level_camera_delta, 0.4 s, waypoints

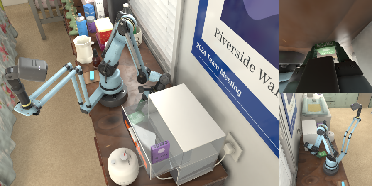R -8 916 740, -50 82 -27, 49 1 -87, 63. Camera 937, -2 72 69, 100 2 0

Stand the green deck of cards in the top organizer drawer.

R488349497543518480488
